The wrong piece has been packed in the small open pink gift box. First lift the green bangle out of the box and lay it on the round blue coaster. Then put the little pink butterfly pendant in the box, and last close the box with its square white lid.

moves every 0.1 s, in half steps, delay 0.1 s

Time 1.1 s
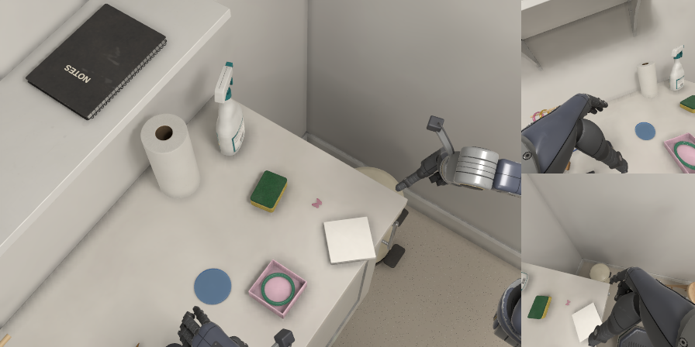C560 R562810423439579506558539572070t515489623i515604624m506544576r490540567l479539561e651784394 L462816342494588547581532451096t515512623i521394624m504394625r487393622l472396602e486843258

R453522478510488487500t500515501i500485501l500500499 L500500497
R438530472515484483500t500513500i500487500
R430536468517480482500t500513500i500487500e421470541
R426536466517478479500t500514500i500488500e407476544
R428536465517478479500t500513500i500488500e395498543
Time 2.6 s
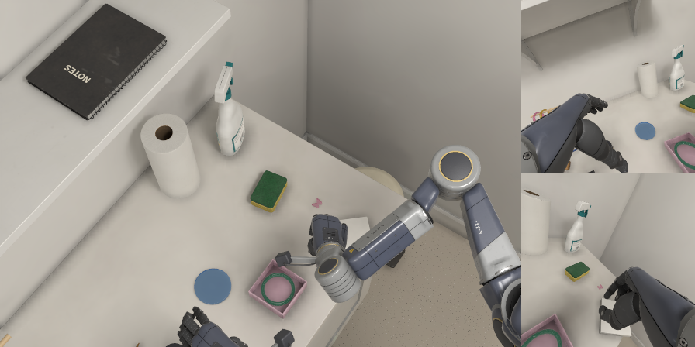C560 R507842399481595524511478597007t515531623i516562625m506544573r490540566l479539559e576781407 L462816342494588547581532451096t515512623i521394624m504394625r487393622l472396602e486843258

R432566467515478481500t500498501i499503501m500500501r500500501l500500501
R438568469515480483500r500500501l500500501
R448566475513484485500m500500502
R460558481511488489500m500500501e449530461
R475544487507490492500
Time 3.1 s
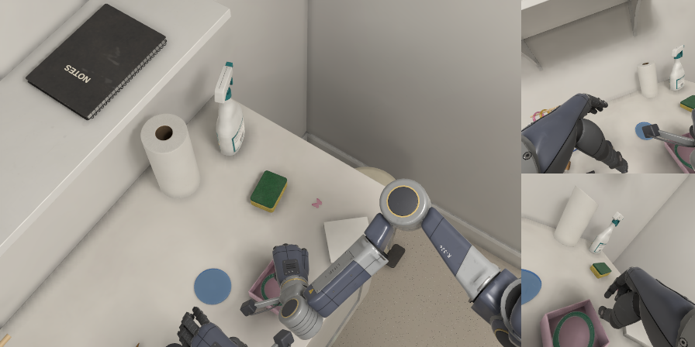C560 R490860392493593535489464593009t515530624i515563626m506544574r490540566l479539560e554791395 L461816341494588547581532451096t515512623i521394624m504394625r487393622l472396602e486843258

R487526493503494498500
hold
hold
R503498500500500500500
hold
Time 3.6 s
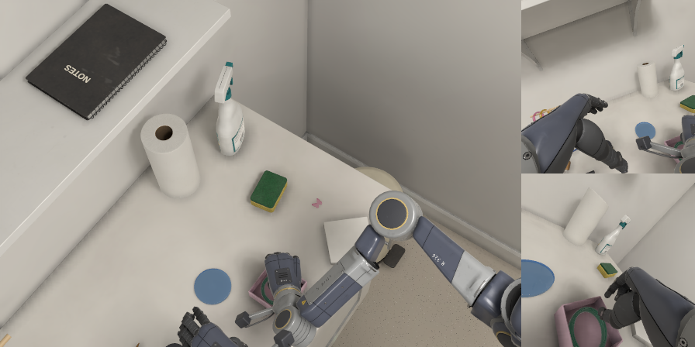C560 R487865391494593537485462591010t515529625i515564626m506544575r490540566l479539560e549794391 L462816341494588547581532451096t515512623i521394624m504394625r487393622l472396602e486843258

R503502500
R502516503
R503528508
R502532506
R502530503
R503528500
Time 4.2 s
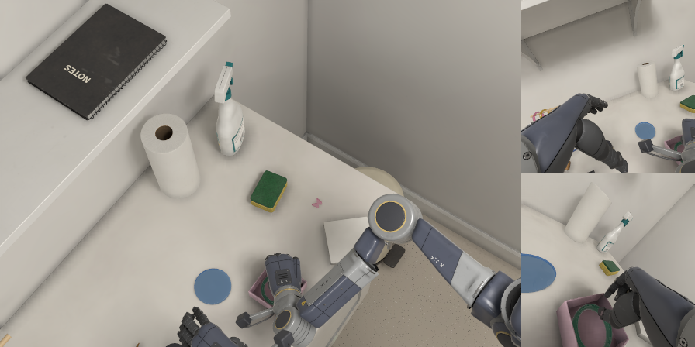C560 R487870392494593537485462591010t515529625i515564626m506544575r490540566l479539560e549798390 L462816341494588547581532451096t515512623i521394624m504394625r487393622l472396602e486843258

R503522500e495510494
R503512500
R502502499
hold
Rt500505500i501494500
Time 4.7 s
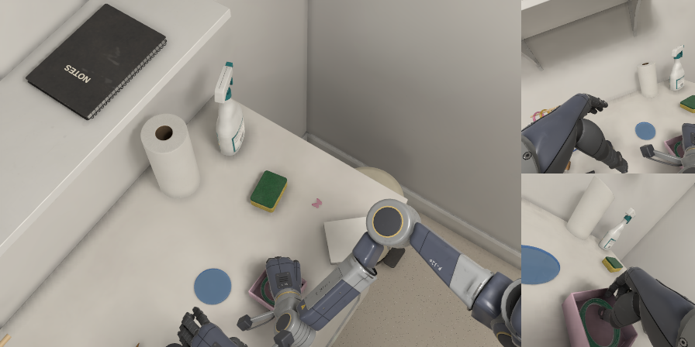C560 R487875392494593537485462591009t515530624i515564626m506544575r490540566l479539560e549800389 L462816341494588547581532451096t515512623i521394624m504394625r487393622l472396602e487843258

hold
Ri501494500
Rt500504500i501494500
Rt500504500i501494500
Rt500501500i500497500
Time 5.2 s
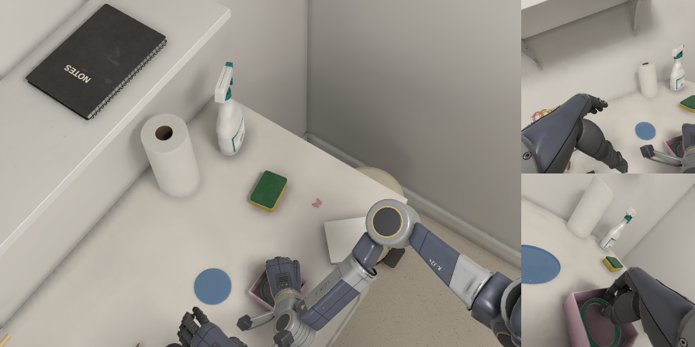C560 R487875392494593537485462591001t515535625i516557626m506544574r490540566l479539560e549800389 L461816341494588547581532451096t515512623i521394624m504394625r487393622l472396602e487843258

Rt500505498i500493497m500500499r500500499l500500499
Rt501511496i502488495m500500497r500500497l500500498
Rt501515495i502486494l501500497
Rm500500497r500500497
Rt501515495i502486494m500500497r500500497l501501497
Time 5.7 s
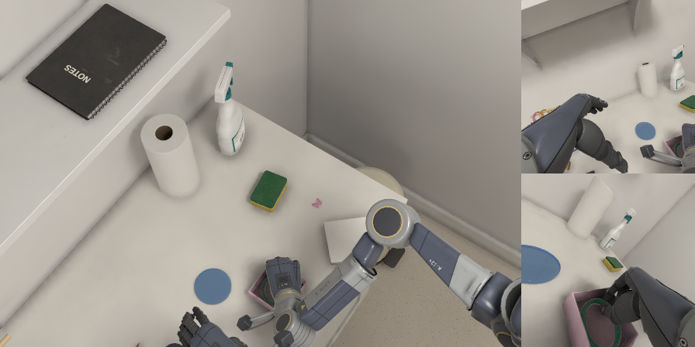C560 R487875392494593537485462591000t515536624i516555625m506544572r490540563l479539557e549800389 L461816341494588547581532451096t515512623i521394624m504394625r487393622l472396602e487843258

Rm500500497r500500497
Rm500500497r500500497l500500498
Rt502514496m500500497r500500497l500500498
hold
R503498500m500500497r500501498l500501498
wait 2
R504494499m500500497r500501499l500501499
R504474499
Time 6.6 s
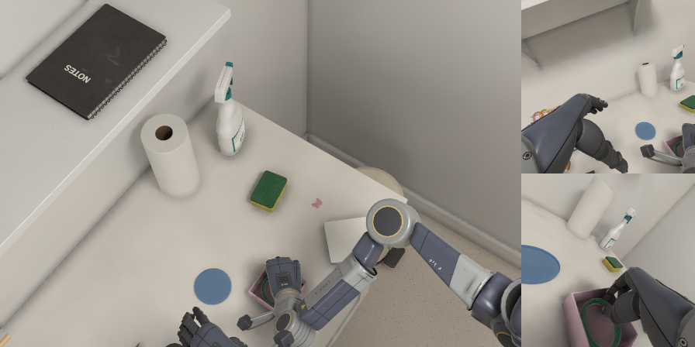C560 R487875392494593537485462591000t515536624i516556625m506544565r490541558l479540552e549800390 L462816341494588547581532451096t515512623i521394624m504394625r487393622l472396602e487843258

R502450499
R497428500500498500500t501514495i502486495m500501499r499501499l500501499e505456509
R490416500500496500500e506448508
R470418500500486500500e506452505
R447434500500474500500e508456504
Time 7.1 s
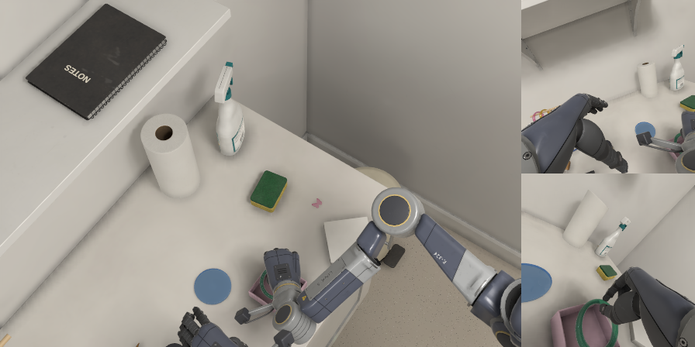C560 R486860392493593537483462591000t515536625i516554625m506545562r490542556l478542551e550791392 L462816341494588547581532451096t515512623i521394624m504394625r487393622l472396602e486843258

R434460500499466498500e502476499
R426480502499464498500e498490497
R423494501498462501500e498496497
R423502501498462501500t502516494i502488495r500501499
R422512500498462501500
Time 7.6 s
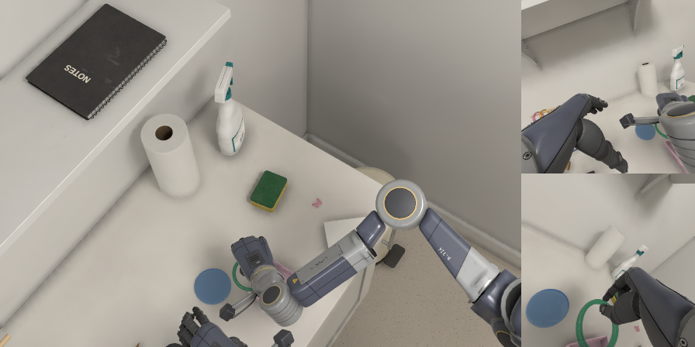C560 R467851393483593532456464582000t515536625i516554625m506545562r490542556l478542551e551784391 L461816341494588547581532451096t515512623i521394624m504394625r487393622l472396602e486843258

R422526500498462501500
R430550501498468501500e479540483
R440566501500474503500e476546476
R459562499501482502500
R479546499501490502500
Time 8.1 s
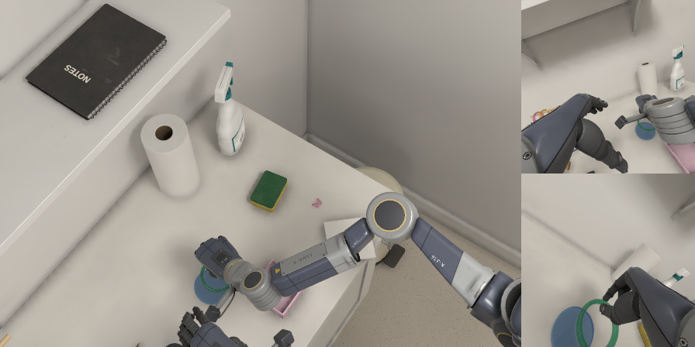C560 R445862393474593525432464564000t515536624i516554625m506545562r490543556l478542551e545795387 L461817341494588547581532451096t515512623i521394624m504394625r487393622l472396602e486843258

R494524499
R502508499
hold
hold
R500516497495500496500
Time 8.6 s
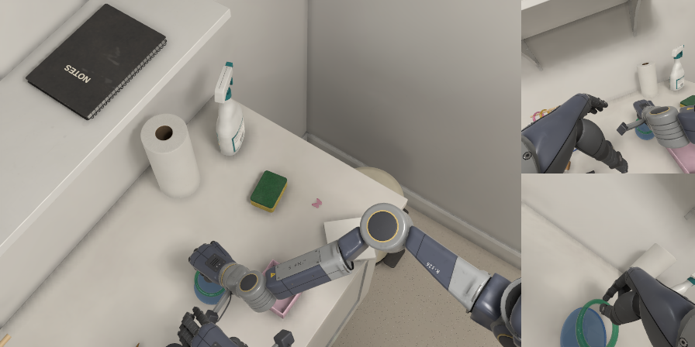C560 R443867393473593524430464562000t515536624i516554625m506545562r490543556l478542551e545797386 L462816341494588547581532451096t515512623i521394624m504394625r487393622l472396602e486843258

R498532494492500493500
R499534496495500494500
R500528497t502512496i502491497
R503514498t501504499i501497499
R504502499t500499500i500500499
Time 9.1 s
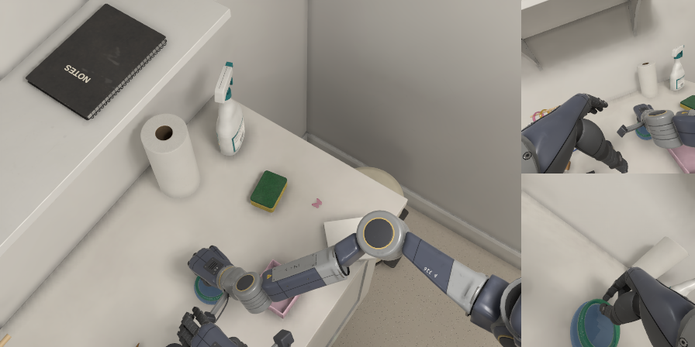C560 R442874392477595521429469563000t515536624i516555625m506545563r490543556l478542551e543802383 L461816341494588547581532451096t515512623i521394624m504394625r487393622l472396602e486843258

Rt500497500i499501499
Rt500496500i499502499
Rt500496500i499503500
hold
Rt500499500i499503500m500499503r500498502l500499502
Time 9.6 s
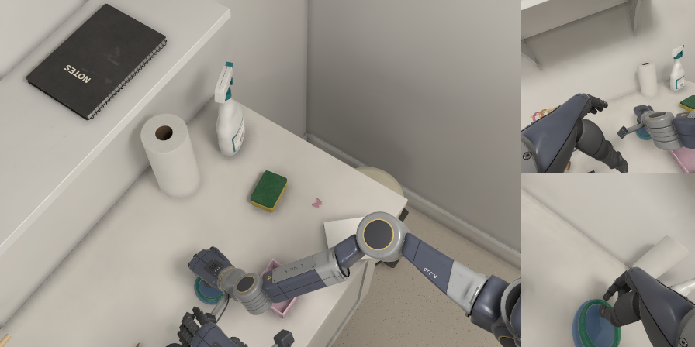C560 R442874392477595521429469563004t515532624i516558625m506545563r490543556l478542551e544802383 L462816341494588547581532451096t515512623i521394624m504394625r487393622l472396602e486843258

Ri500502500m500498503r500498504l501498503
Rm500498503r500499504
Rm500500502r500500502
Rl500500501
hold
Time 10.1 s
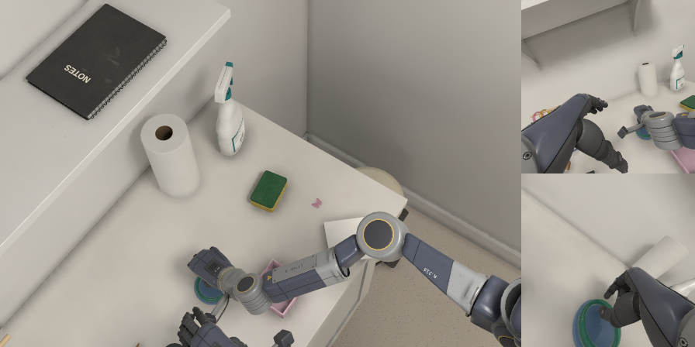C560 R442874392477595521429469563006t515531624i516561625m506544566r490541559l478540554e544802383 L462816341494588547581532451096t515512623i521394624m504394625r487393622l472396602e486843258

R503496500m500500501
R504480499e498484501
R508460501501500502500m500500502r500500502l500500502
R518446507505500506500m500501503
R524444512507500510500i499501500m500501504l500500503
R527454515507500510500r500500502
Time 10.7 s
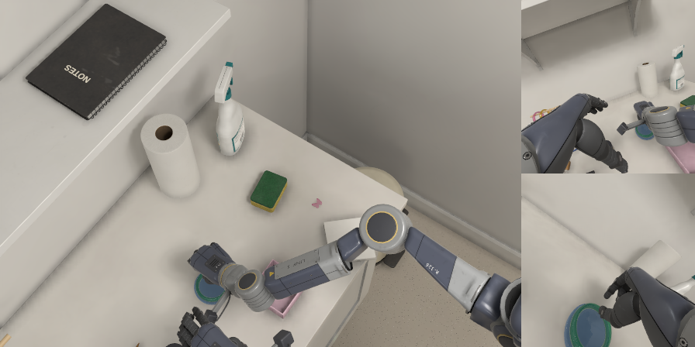C560 R444867393475594522430466563006t515531624i516561625m507544568r490541561l478540556e545797386 L461816341494588547581532451096t515512623i521394624m504394625r487393622l472396602e486843258

R523470513508500507500r500500502e513478517
R512486506505500504500m500500502r500500502l501500501e504488505
R503494500r500500502l501500501
Rr500500502
Rm500500501l500499501
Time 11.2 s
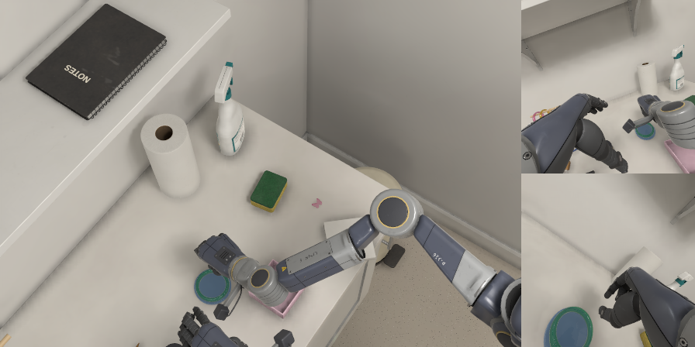C560 R447860395470591527432459561007t515531624i515562625m507545572r490541564l478540558e549792391 L462816341494588547581532451096t515512623i521394624m504394625r487393622l472396602e486843258

Rr500500501
Rt500496501i499506502
Rt500483503i499520503m499499501
Rt500468501i499532501
Rt501463498i500535497r500499501
Rt500472496i501525495l501500501
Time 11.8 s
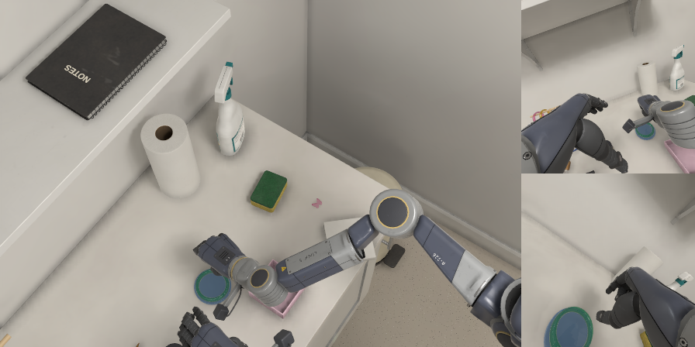C560 R447860395470591527432459561031t515516627i514581628m506544574r490541565l478539559e549792391 L462816341494588547581532451096t515512623i521394624m504394625r487393622l472396602e486843258

hold
hold
hold
Ri500504499
hold
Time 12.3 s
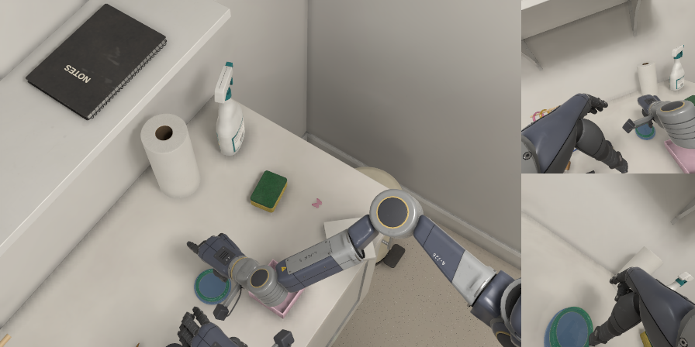C560 R447860395470591527432459561069t515488623i515602625m506544574r490540566l479539560e549792391 L462816341494588547581532451096t515512623i521394624m504394625r487393622l472396602e486843258

hold
hold
Re508532507
Re517554512
Re517560509
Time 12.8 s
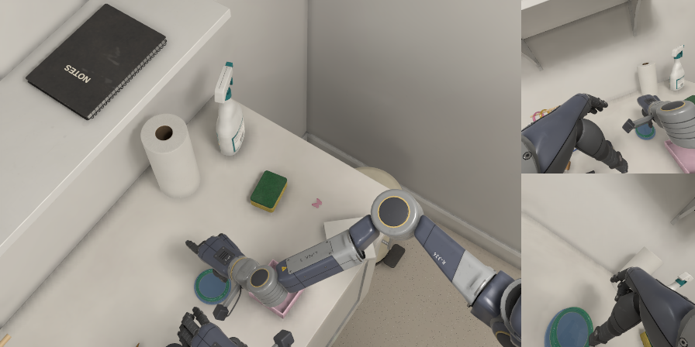C560 R447860395470591527432459561071t515488623i515606624m506544574r490540566l479539560e550795391 L461816341494588547581532451096t515512623i521394624m504394625r487393622l472396602e486843258

Re515562503
Re514562499
Re514560495
Re513560490
Re511560484
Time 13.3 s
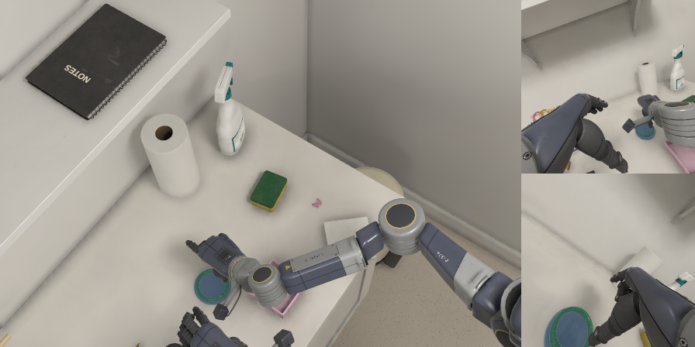C560 R447860395470591527432460561071t515488623i515606624m506544574r490540566l479539560e555811393 L462816341494588547581532451096t515512623i521394624m504394625r487393622l472396602e486843258

Re510558480
Re507554477
Re505552474
Re504550469
Re503548465
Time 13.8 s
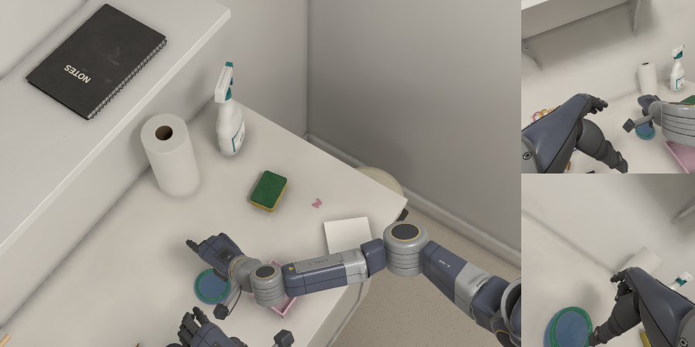C560 R447860396470591527432460561071t515488623i515606624m506544574r490540566l479539560e558826387 L462816341494588547581532451096t515512623i521394624m504394625r487393622l472396602e486843258

Re502544463
Re499540463
Re498536461
Re498532458
Re497530457
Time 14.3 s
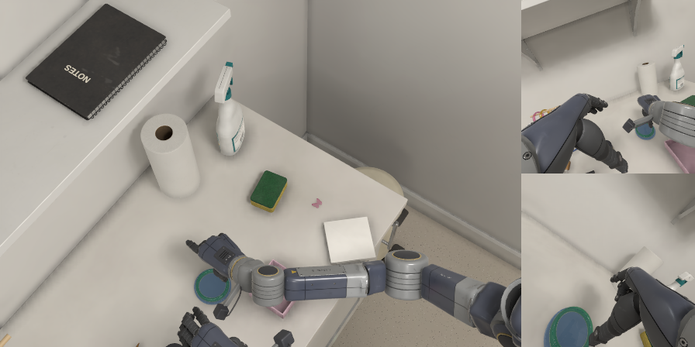C560 R447860396470591527432460561071t515488623i515606624m506544574r490540566l479539560e558839377 L462816341494588547581532451096t515512623i521394624m504394625r487393622l472396602e486843258

R506498501t500508501i500497501e497526460
R520494513500500503500t500515501i500489502e511524479
R538488526t500515498i500488501
R557484537497498502500t500513493i500486497
R568482546496498501500t501512485i500489491
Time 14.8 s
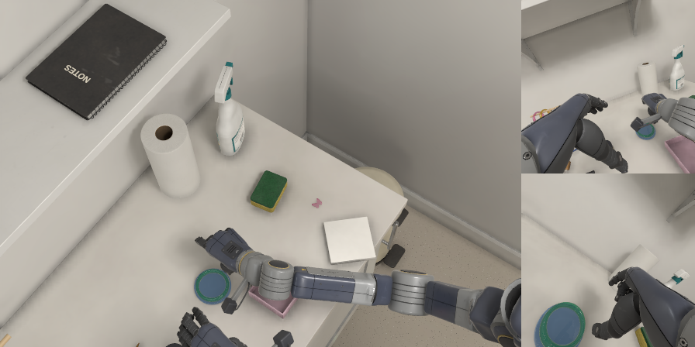C560 R453859399469591527432459561050t515503623i515594625m506544574r490540566l479539560e562846370 L461816341494588547581532451096t515512623i521394624m504394625r487393622l472396602e486843258

R572484551494498499500t501511485i501486483
R573486549494498499500t501512489i501489486
R573486549495498496500t501512495i501490491
R572486551494498495500i501490497
R572490551491498492500t501503499i501494499e536500523
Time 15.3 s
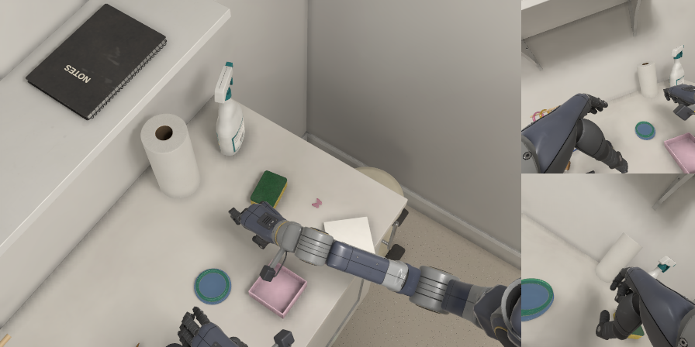C560 R472855413469593521430463561022t516522607i516575608m506544574r490540566l479539560e575852374 L462816341494588547581532451096t515512623i521394624m504394625r487393622l472396602e486843258

R572494551491498489500i500495500
R570498552491498485500t500499500i500497500
R570502552489498483500
R569508550488498481500i500499500
R568516549489498479500t500503499i500497499m501500499r500500499l500500499
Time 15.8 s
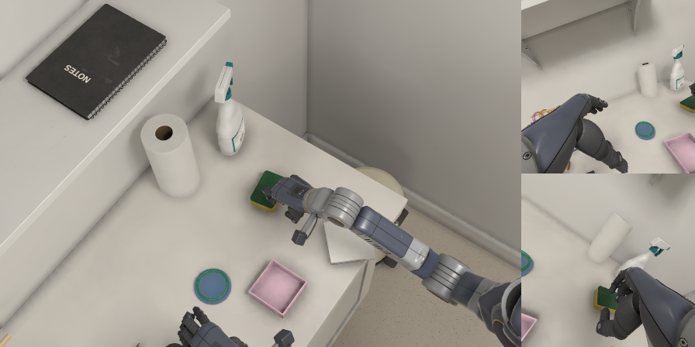C560 R494855429483598511425480563017t517523606i517568608m506543574r490540566l479539560e584851381 L462816342494588547581532451096t515512623i521394624m504394625r487393622l472396602e486843258

R567528547490498480500t500501500i500499500m500500501r500501500
R563540545489498483500t500504499i500496499m500500499r500500499
R556550540490500487500t501501500i500501500m500500501r500500501l500500501
R550552535493500490500
R537548525497498492500t500500501
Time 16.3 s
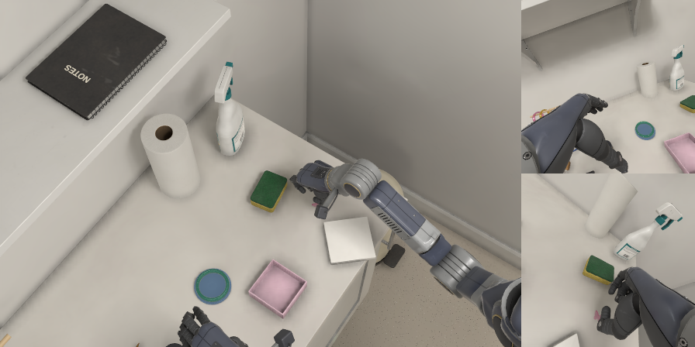C560 R510865440497600502422496563013t517526606i517566607m506543574r490540566l479539559e588850383 L462816342494588547581532451096t515512623i521394624m504394625r487393622l472396602e486843258

R525536516498500494500
R512518506r500500499
R503504500500500500500
hold
hold
hold
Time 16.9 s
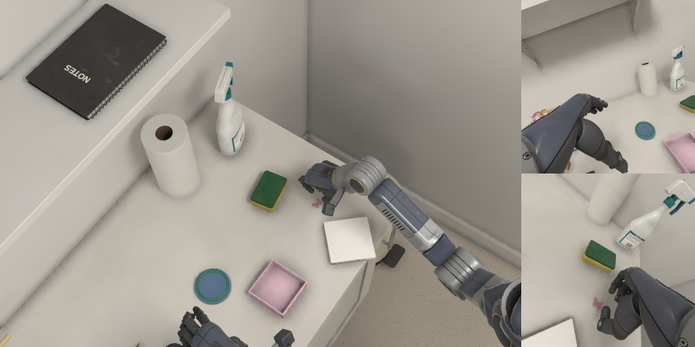C560 R514872443500600500422500562014t517526607i517567607m506543574r490540566l479539560e591851383 L462816342494588547581532451096t515512623i521394624m504394625r487393622l472396602e486843258

R502498499
R502508499e505500504
R500528497
R500542497
R500544497
R500532497
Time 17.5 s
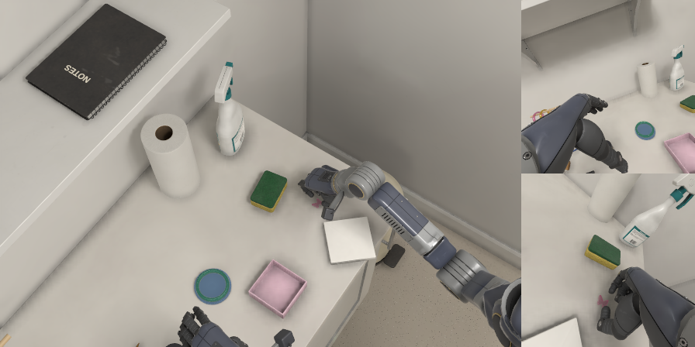C560 R514879443500600500422500562014t517526607i517567607m506543574r490540566l479539560e592852381 L462816342494588547581532451096t515512623i521394624m504394625r487393622l472396602e486843258

hold
hold
R502498499
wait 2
R502500499
R502502499
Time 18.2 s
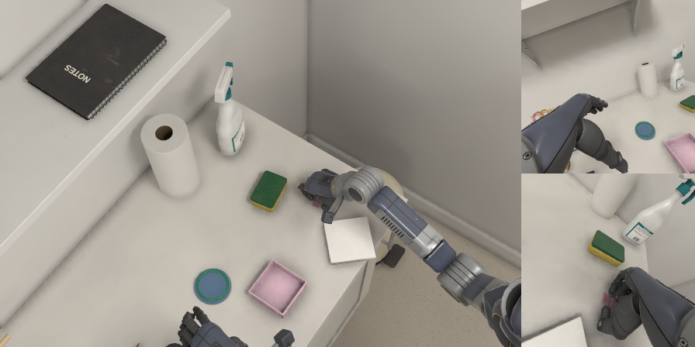C560 R514882443500600500422500562014t517526607i517567607m506543574r490540566l479539560e592853380 L462816342494588547581532451096t515512623i521394624m504394625r487393622l472396602e486843258

R500502497
R500504497t500505500i500496501
hold
Ri501496501
Ri501495500
hold
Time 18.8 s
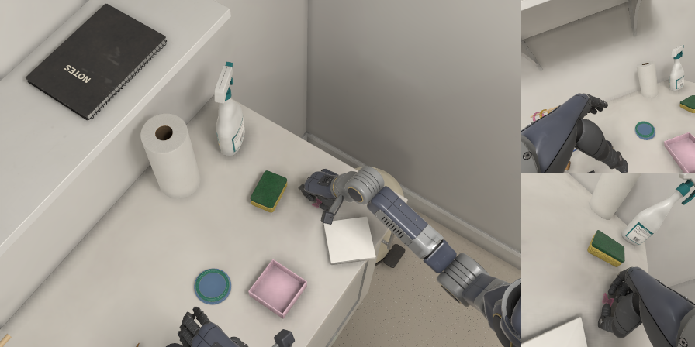C560 R514882443500600500422500562008t517530607i518564607m506543574r490540566l479539560e592853380 L462816341494588547581532451096t515512623i521394624m504394625r487393622l472396602e486843258

Rt500502500i500495500
Ri500496501
Rt500503500i500496501
R503502498t500503500i500496501
Rt501504500i501495500
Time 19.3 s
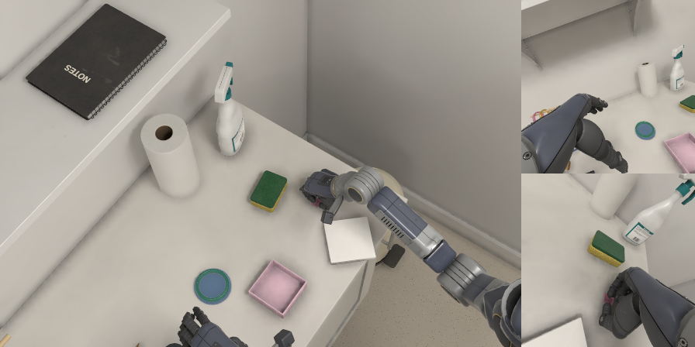C560 R514882443499600500422499562003t517533606i518558608m506543574r490540566l479539560e592854380 L462816341494588547581532451096t515512623i521394624m504394625r487393622l472396602e486843258

R503504498t501500499i500499499l500500499
Rt501502498i501497498m500500498r500500498l500500498
Rt500503497m500500497r500500497l501500497
Rt500504498i500496498m500500497r500500497
Ri500496499m500500497r500500497l501501497
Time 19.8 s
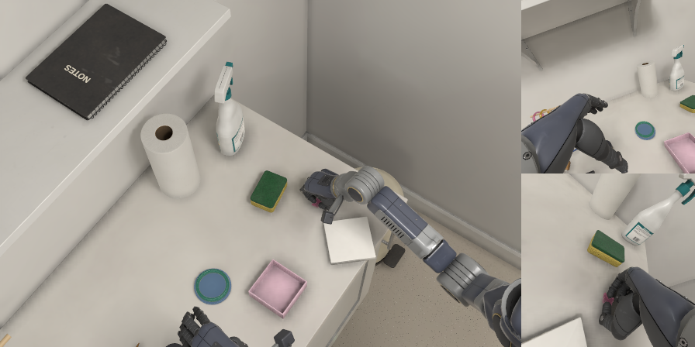C560 R514882443499600500422499562002t518534606i519557607m506543573r490540564l479539558e592854380 L462816342494588547581532451096t515512623i521394624m504394625r487393622l472396602e486843258

Rm500500497r500500497
Rm500500497r500500497l500500498
R502492499m500500497r500500497l500500498
R502474499
R500454497i501496498m500500497r500501498l500501498
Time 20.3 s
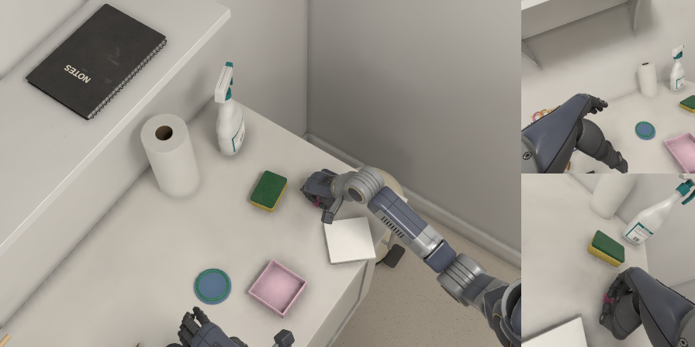C560 R514882443500600500422500562001t517534606i518557608m506543568r490540560l479540555e592853380 L462816342494588547581532451096t515512623i521394624m504394625r487393622l472396602e486843258

R500440493500498500500
R494430479500492500500
R484428457500482500500m500501499r499502499l500501499
R475440438500472500500
R469466423500466500500
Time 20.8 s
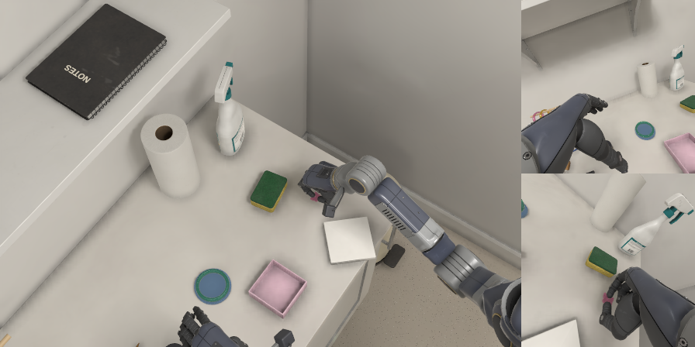C560 R512866438500600500418500557001t518534606i519557608m506544565r490541558l478541553e590850384 L462816342494588547581532451096t515512623i521394624m504394625r487393622l472396602e486843258

R466486413500464500500
R465496408499464498500
R464498411499464498500e489500496
R464498411500464500500e489500496
R464500411498464501500e485500494
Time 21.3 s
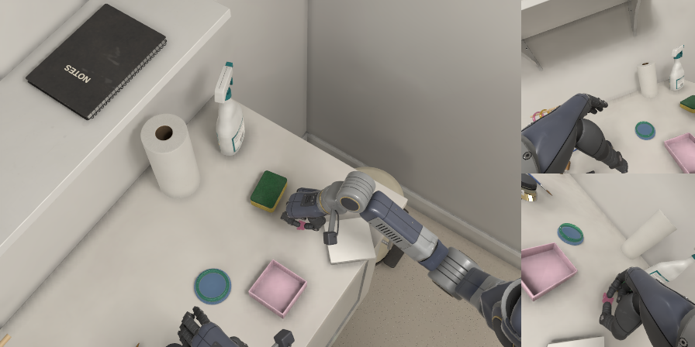C560 R501861413500600500403500523002t518534606i519557608m506544565r490542557l478542552e586851382 L462816342494588547581532451096t515512623i521394624m504394625r487393622l472396602e486843258

R464506411498464501500
R466516413500464500500
R468530416500466500500
R475538431500474500500
R482536453498484501500
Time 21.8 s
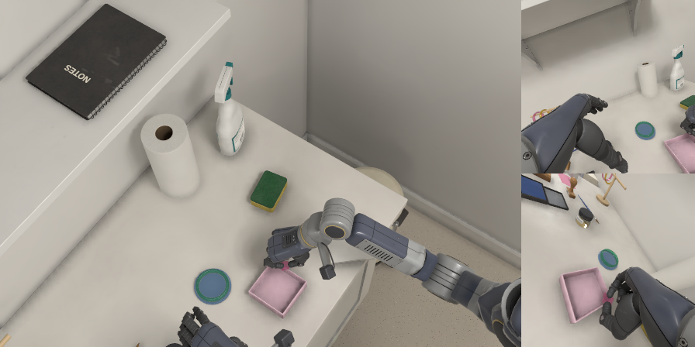C560 R492865391500600500400500492002t518534606i519557608m506544565r490542557l478542552e583852379 L462816342494588547581532451096t515512623i521394624m504394625r487393622l472396602e486843258

R490526475498490501500
R499512488
hold
hold
hold
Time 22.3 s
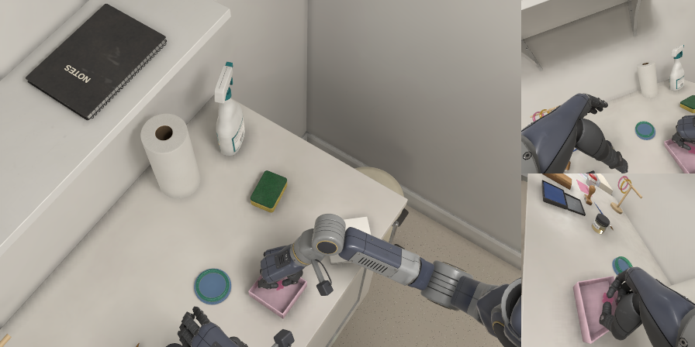C560 R490871384500600500401500483002t518534606i519557608m506544565r490542557l478542552e582853377 L462816342494588547581532451096t515512623i521394624m504394625r487393622l472396602e486843258

R501512502
R500526503
R500532500
R502530499
R502528499
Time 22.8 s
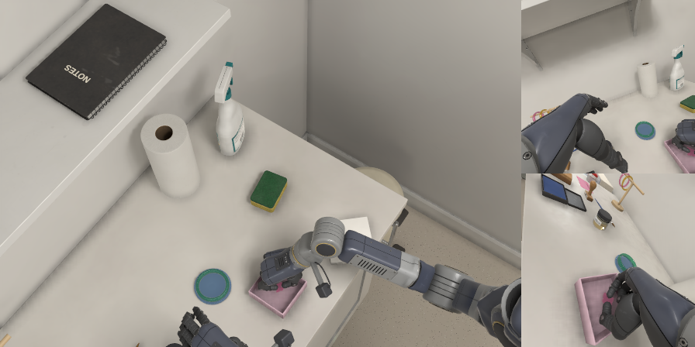C560 R489878385500600500401500483002t518534606i519557608m506544565r490542557l478542552e584855374 L462816342494588547581532451096t515512623i521394624m504394625r487393622l472396602e486843258

R502524499t500502499
R503514498t500501500i500499499
Rt500499500i500501500
Rt500498500i500503500
Rt500496501i500504500
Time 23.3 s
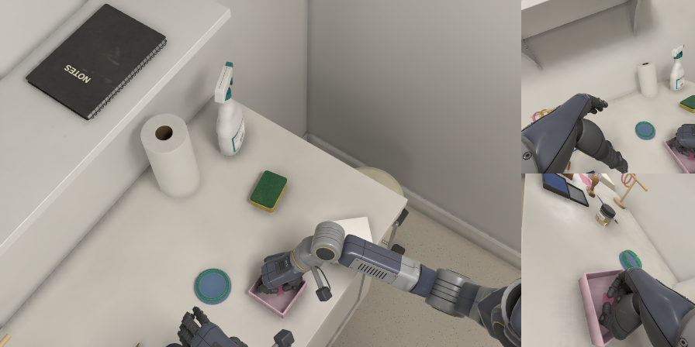C560 R489881385500600500401500484003t517533606i519558608m506544565r490542557l478542552e585856373 L462816341494588547581532451096t515512623i521394624m504394625r487393622l472396602e486843258

Rt500495500i499507500m500500502r500499502l500499501
Rt500497500m500499505r500499504l500500503
Rm500499507l501498505
Rt500501500i500501500m500500506l500499503
Rm500500504r500500502
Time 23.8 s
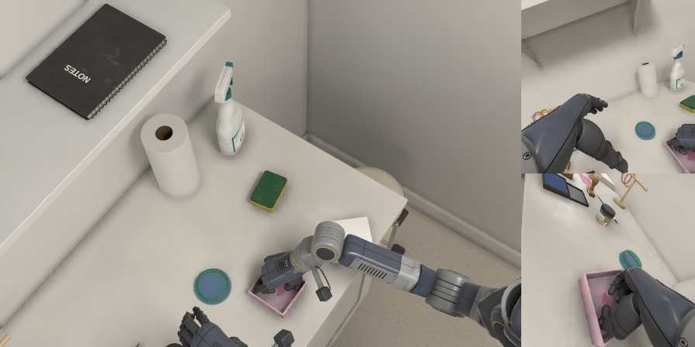C560 R489881385500600500401500484010t517529607i518565608m506543570r490541561l478540556e585856373 L462816341494588547581532451096t515512623i521394624m504394625r487393622l472396602e486843258

Rm500500503r500500502l500500502
hold
Rr500500502
R502496499r500500502l501500501
R502478499
R503458500
R506446501502500503500r500499501l500499501
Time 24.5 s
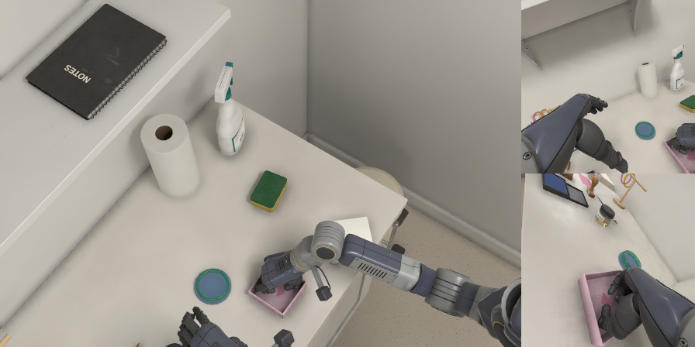C560 R489879385500600500401500484009t517530607i518565608m506543574r490541565l479540559e584855374 L462816342494588547581532451096t515512623i521394624m504394625r487393622l472396602e486843258

R510442503503500508500
R516446508507500515500r500499501
R523458510507500520500e528510496
R522472509508500517500
R515482506506500511500
